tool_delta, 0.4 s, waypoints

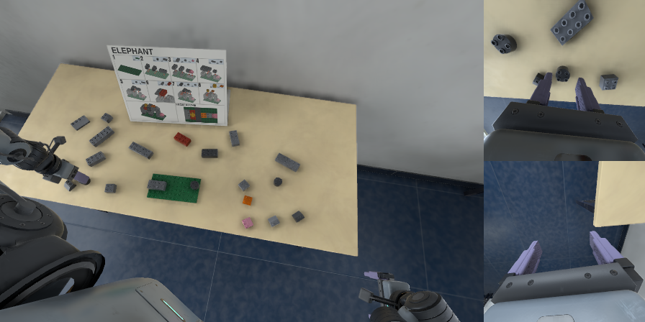R 365 726 -119, 0 100 0, 7 0 100, 94. L -606 807 249, 0 100 0, 96 0 -26, 47. Base. Camera 863, 0 93 36, 100 0 0

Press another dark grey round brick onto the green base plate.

R499500499 L499496510500500500500 B500500500
